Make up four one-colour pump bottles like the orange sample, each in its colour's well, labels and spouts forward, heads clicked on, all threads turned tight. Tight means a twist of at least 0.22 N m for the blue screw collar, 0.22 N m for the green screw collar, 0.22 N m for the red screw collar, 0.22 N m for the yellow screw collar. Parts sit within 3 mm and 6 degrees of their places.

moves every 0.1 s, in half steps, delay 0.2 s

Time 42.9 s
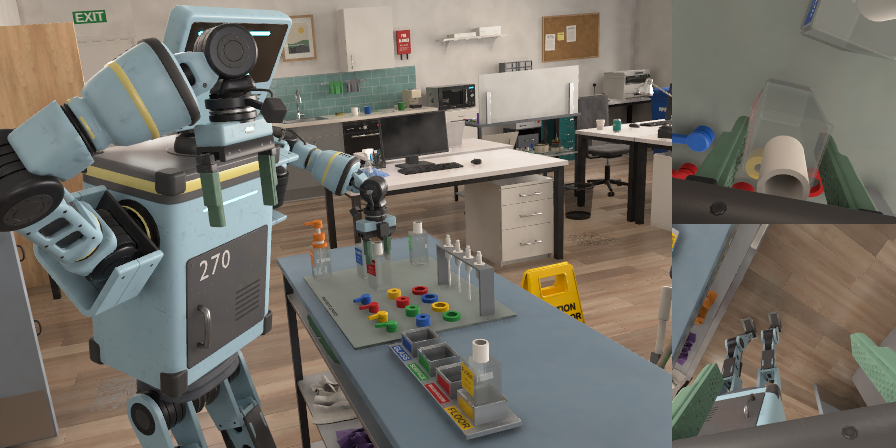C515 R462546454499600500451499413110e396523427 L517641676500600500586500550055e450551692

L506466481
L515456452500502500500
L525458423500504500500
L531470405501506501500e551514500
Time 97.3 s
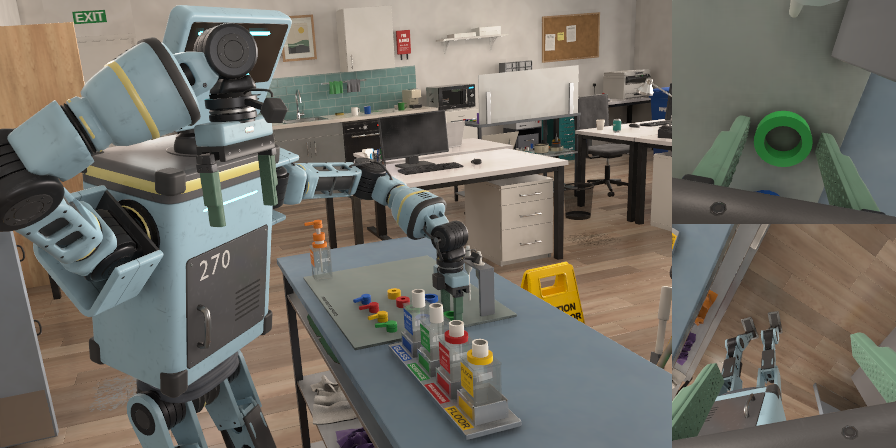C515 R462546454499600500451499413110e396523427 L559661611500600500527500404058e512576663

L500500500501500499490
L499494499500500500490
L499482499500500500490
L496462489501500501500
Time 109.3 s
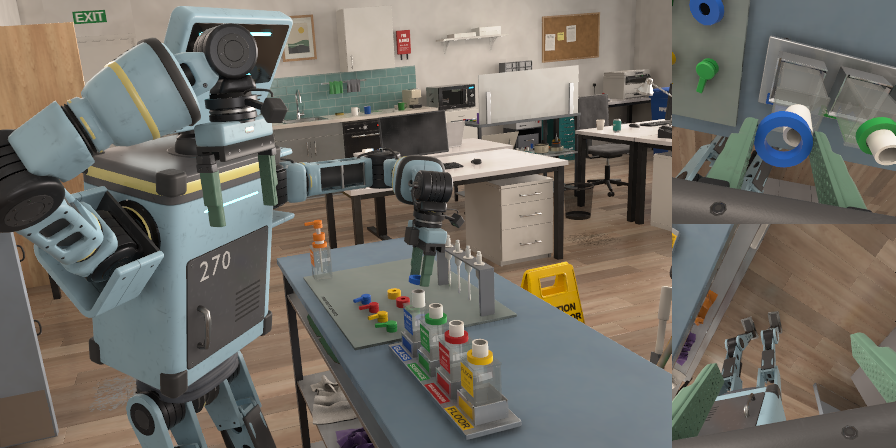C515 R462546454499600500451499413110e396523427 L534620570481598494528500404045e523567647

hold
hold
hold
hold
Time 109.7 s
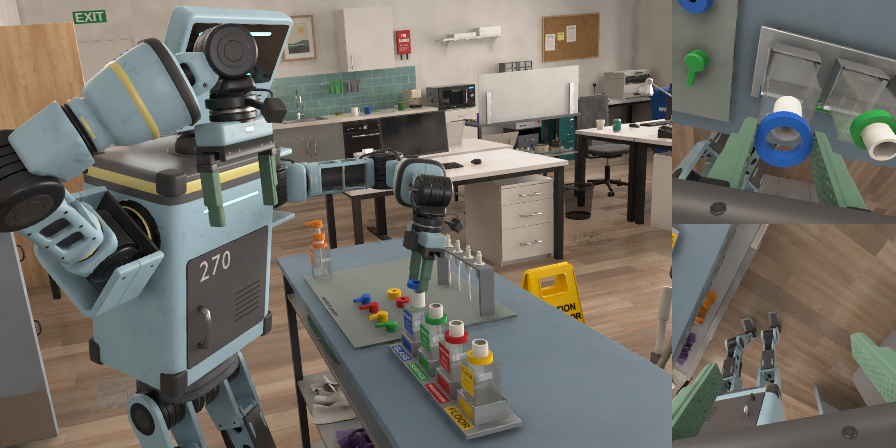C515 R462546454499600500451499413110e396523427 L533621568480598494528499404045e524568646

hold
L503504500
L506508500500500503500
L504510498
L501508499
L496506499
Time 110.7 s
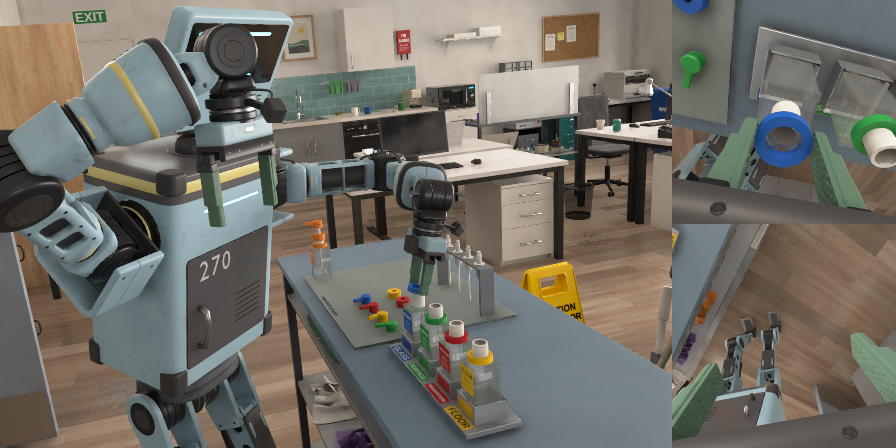C515 R462546454499600500451499413110e396523427 L533624567481598494528500404045e524569645

L500502500
hold
hold
hold
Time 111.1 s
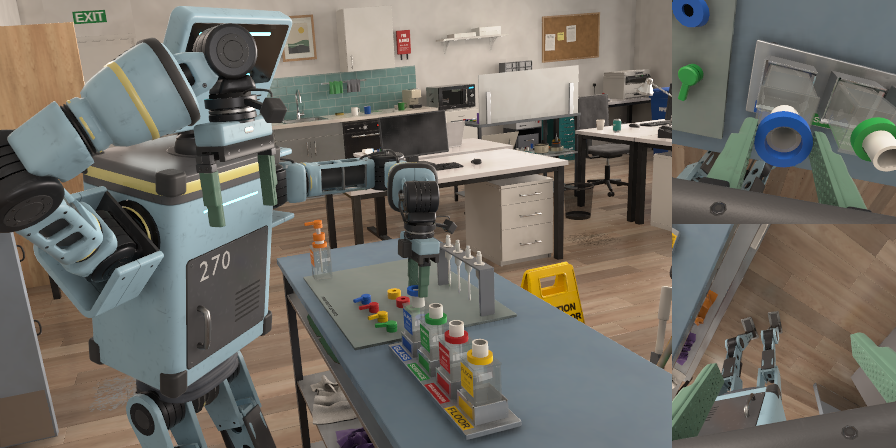C515 R461546454499600500451499413110e396523427 L533625567492600497528499404045e524568645

hold
L500508500504500493500
L503518500505500486500
L501526499
L500530500501500496500
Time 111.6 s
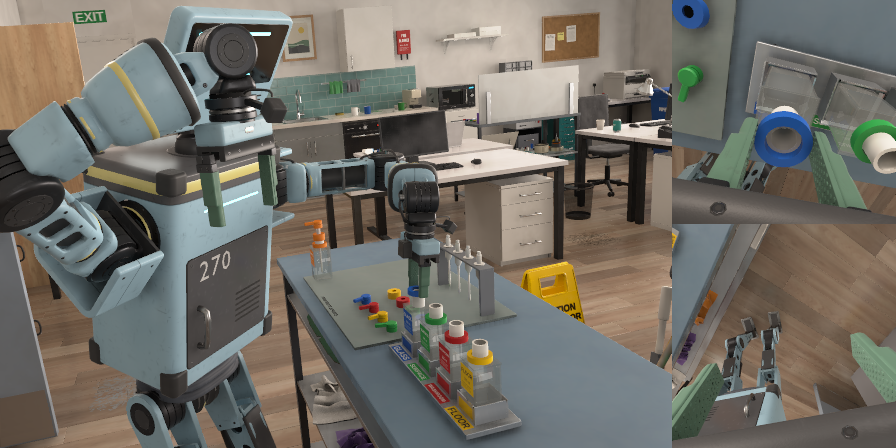C515 R462546454499600500451499413110e396523427 L533625567494600498528500404045e525568645

L499526501
L500518500
hold
hold
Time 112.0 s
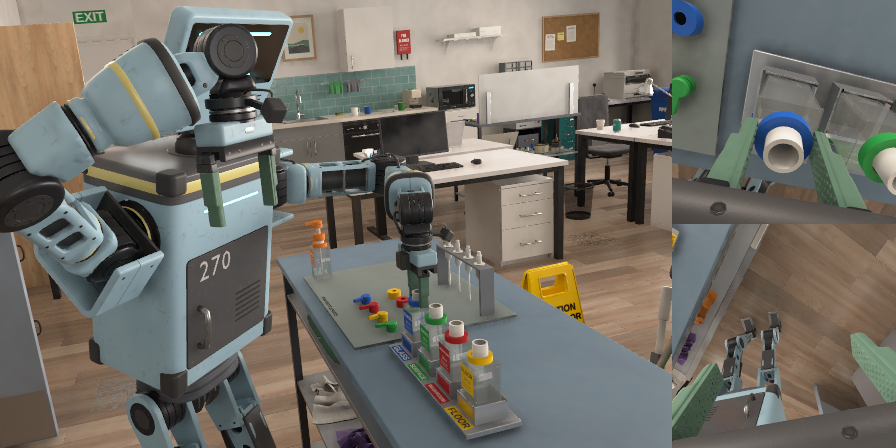C515 R462546454499600500451499413110e396523427 L534631567499600500528500404045e525570644

L500502500
hold
hold
L500502500500500500511
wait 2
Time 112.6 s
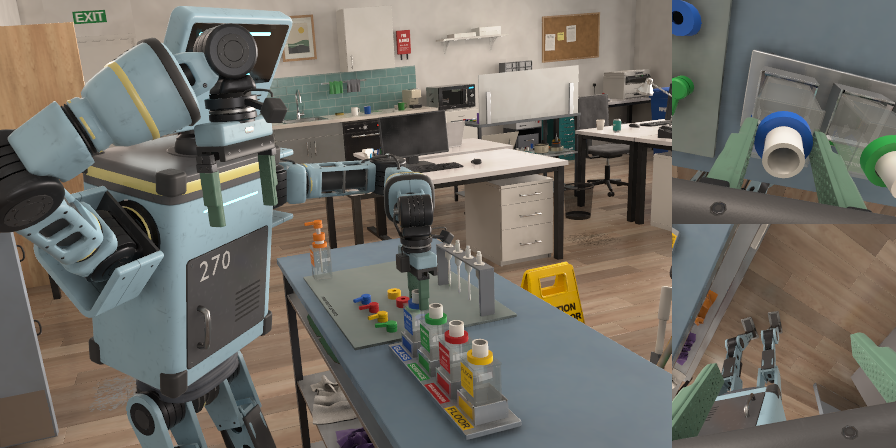C515 R462546454499600500451499413110e396523427 L534632567500600499528500404045e525571644

hold
L500494500
L500482500
L503460503
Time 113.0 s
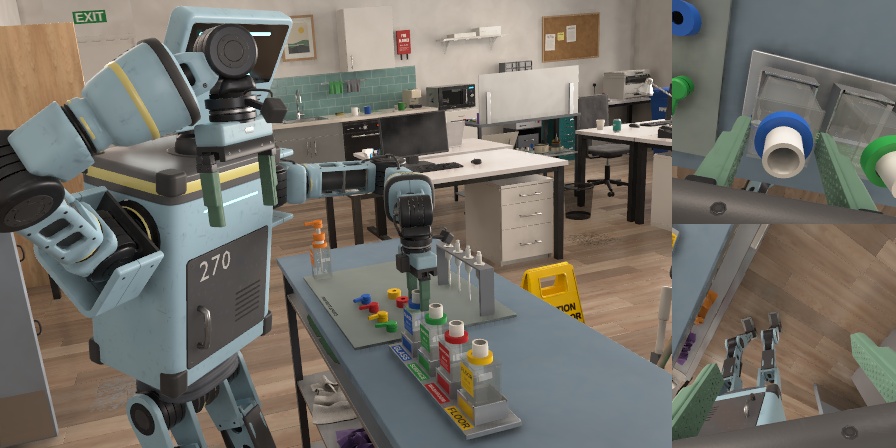C515 R462546454499600500451499413110e396523427 L533632567500600500528500404056e525571644

L507438507
L523436525
L546456554
L563476574e472484550
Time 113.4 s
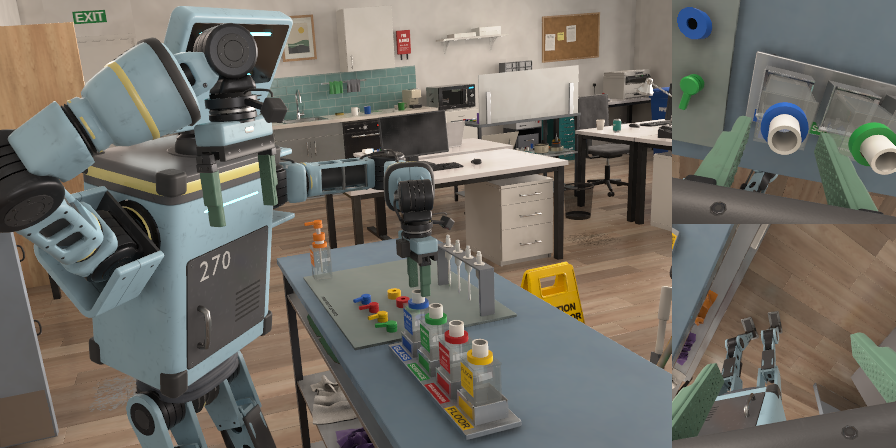C515 R461546454499600500451499413110e396523427 L535622568500600499528499404056e525568645

L569486579
L569490579
L569496579501500499500
L569494579
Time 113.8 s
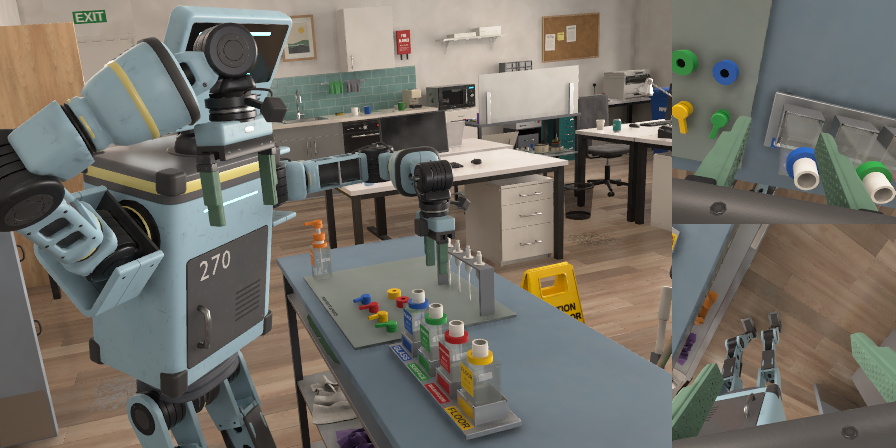C515 R462546454499600500451499413110e396523427 L548617584499600499528499404056e519564654

L569494579
L569496579
L569496579
L567496575
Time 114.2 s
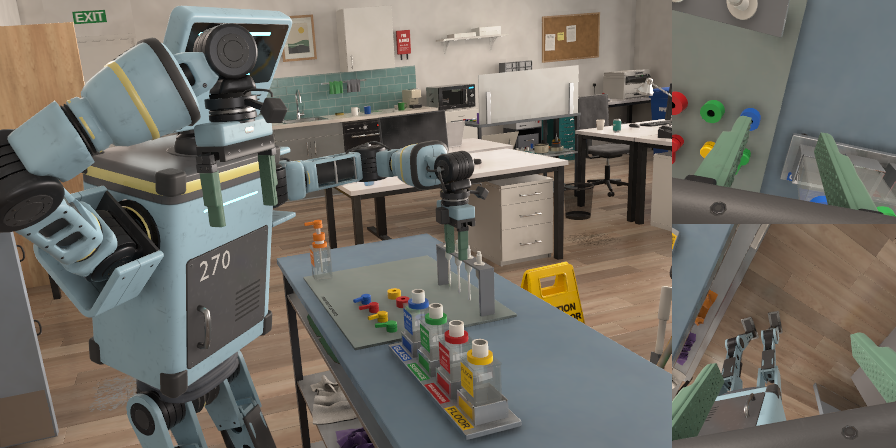C515 R462546454499600500451499413110e396523427 L563615602500600499528499404056e515565661

L560500569e501492499
L546504554
L531506535501500499500
L517508517
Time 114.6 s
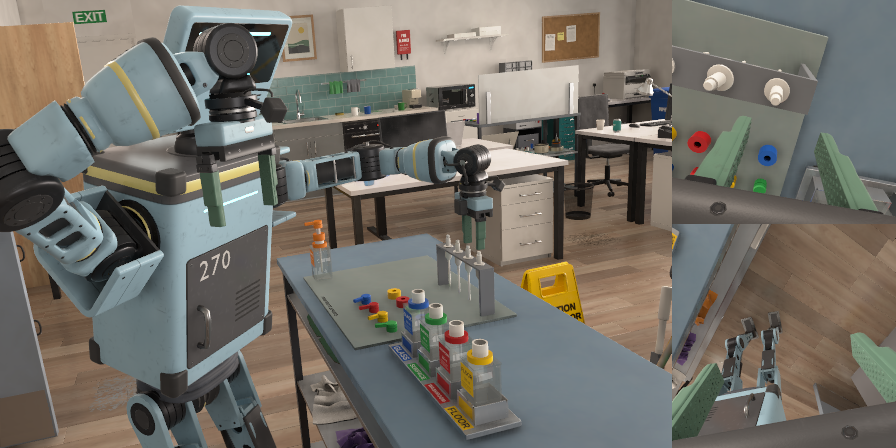C515 R462546454499600500451499413110e396523427 L577615618500600499528499404056e514564662

hold
hold
hold
hold
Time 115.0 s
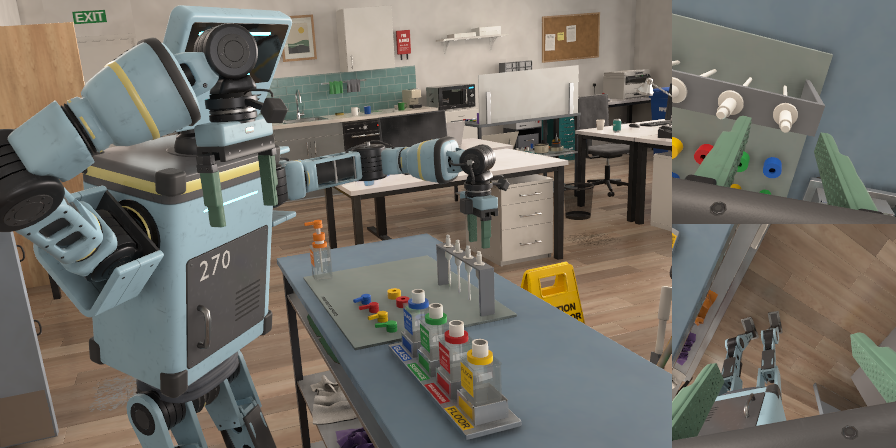C515 R462546454499600500451499413110e396523427 L580616621500600500528500404056e514564661

hold
L499510499500500500472
L500524497
L500542497
L499552499
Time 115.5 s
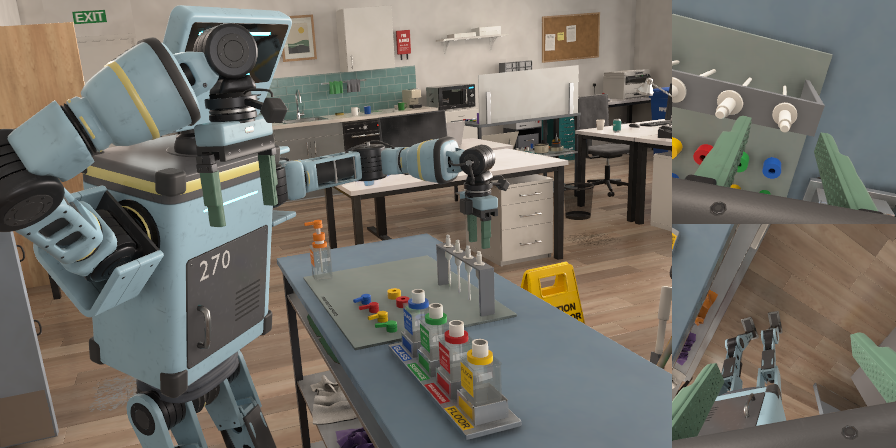C515 R462546454499600500451499413110e396523427 L580617621500600500528500404052e514564661

L500546500
L500532500
L500514500
hold
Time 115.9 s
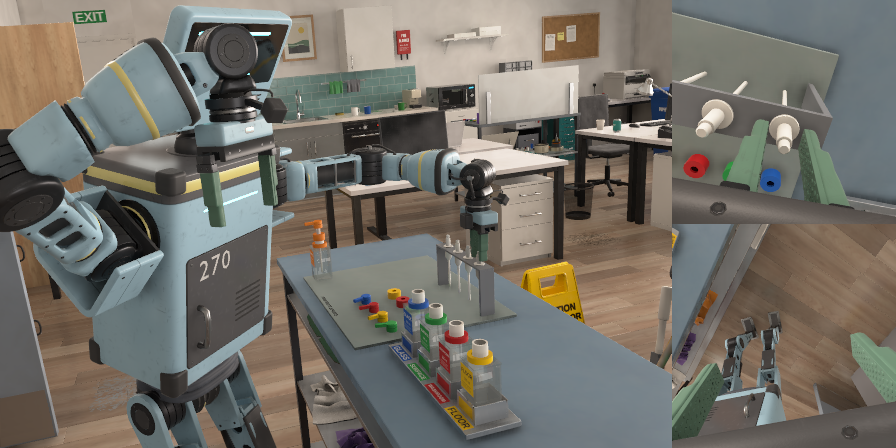C515 R462546454499600500451499413110e396523427 L580626621500600500528500404028e514567661

hold
L500500500
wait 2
L500500500500500500472
hold
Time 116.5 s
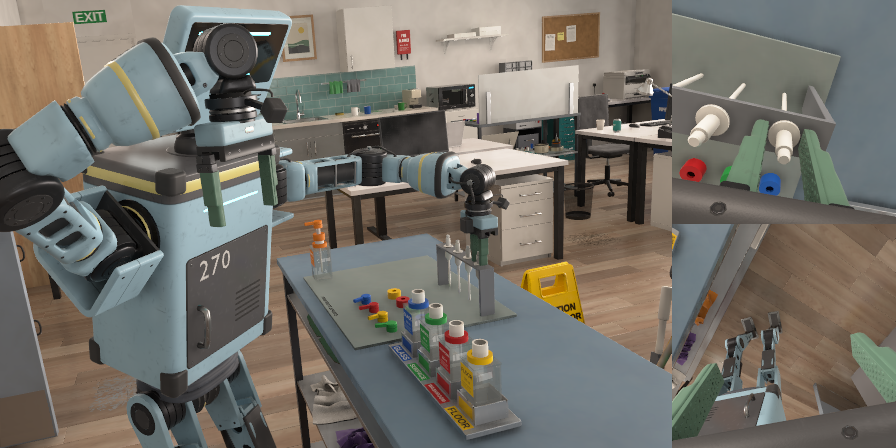C515 R462546454499600500451499413110e396523427 L580628621500600500528500404028e514567661

hold
hold
L500492500
L500480500
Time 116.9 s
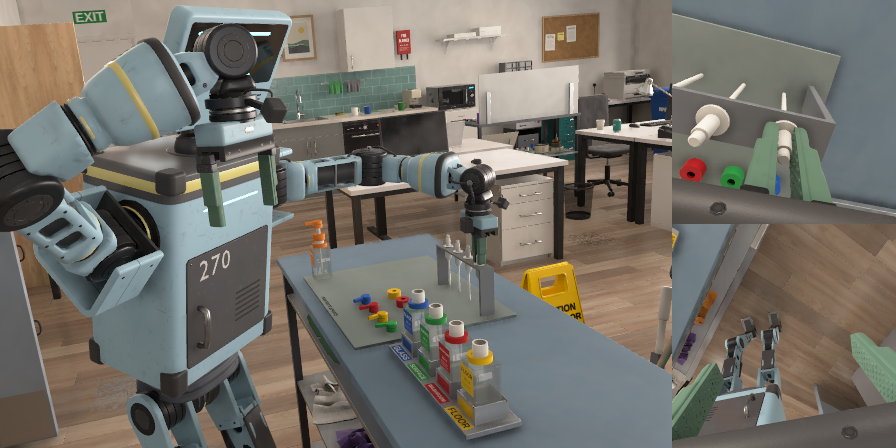C515 R462546454499600500451499413110e396523427 L580628621500600500528500404011e514567661

L501458499
L500434500
L500412500
L500398500
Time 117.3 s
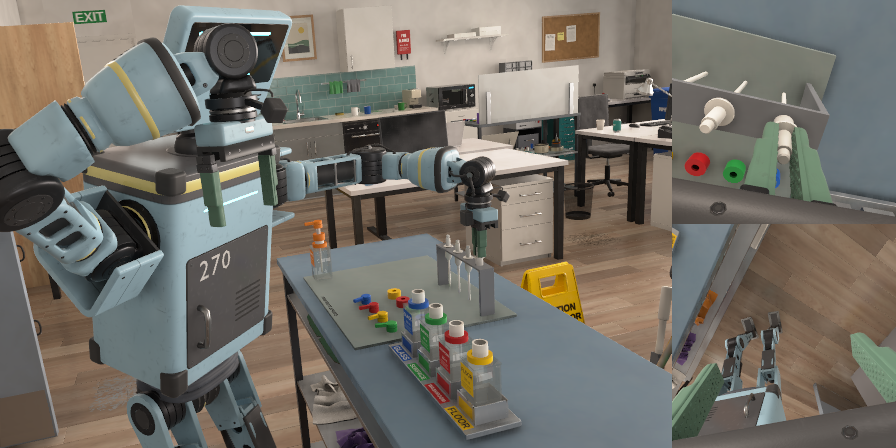C515 R462546454499600500451499413110e396523427 L580622620500600500528500404011e514566661

L498398490
L495408472
L489430445e519474472
L482458418e523478465
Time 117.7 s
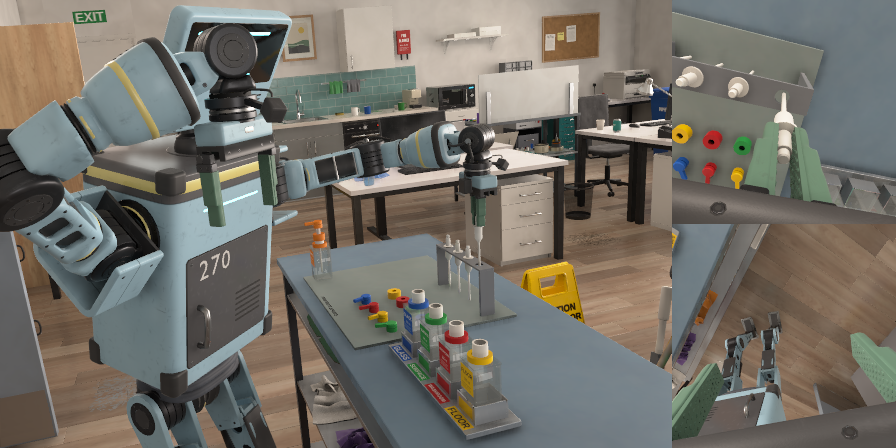C515 R461546454499600500451499413110e396523427 L579600619500600499528499404011e515562660

L478480401
L476488394
L476494394500500500500
L476496394
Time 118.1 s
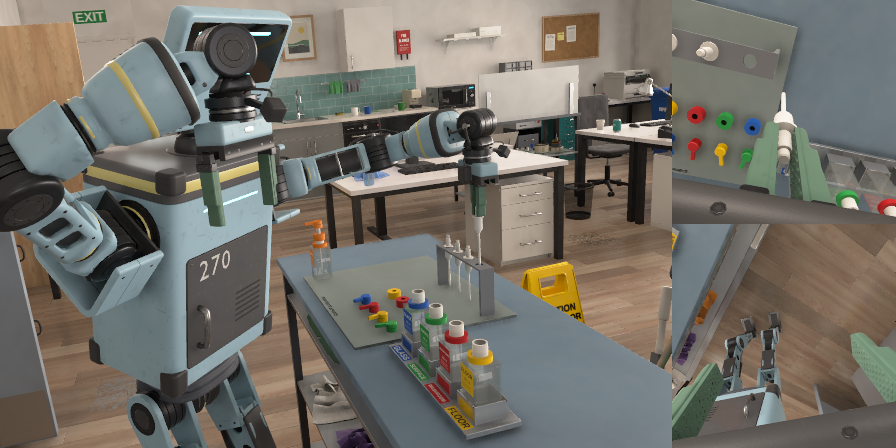C515 R462546454499600500451499413110e396523427 L575592598500600500528500404011e522557650

L476496394
L475496395
L475496395e521486431
L476496394
